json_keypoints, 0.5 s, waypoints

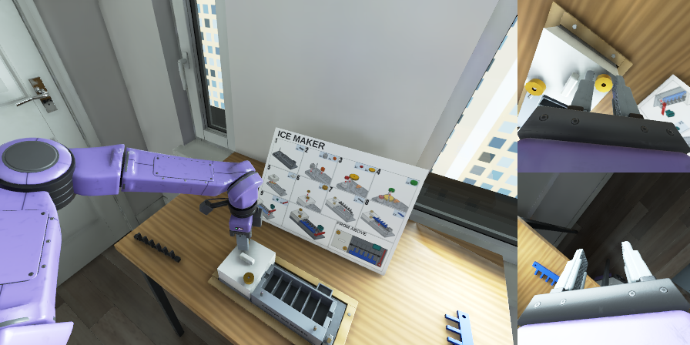R 308 -549 232, 23 -29 -93, -78 -62 0, 56. L 499 203 79, 0 0 -100, 98 21 0, 31. Base. Camera 131 29 640, 73 27 -63, 34 -94 0
{"right": {"points": [280.4, -513.7, 343.2, 338.0, -525.5, 232.0, 278.5, -572.6, 232.1]}, "left": {"points": [498.8, 203.1, 199.2, 524.1, 208.5, 79.3, 473.9, 197.9, 79.2]}, "base": [0.0, 0.0, 0.000]}

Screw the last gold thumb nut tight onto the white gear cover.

{"left": {"points": [498.6, 202.4, 199.3, 507.8, 207.1, 79.4, 489.8, 197.9, 79.3]}}
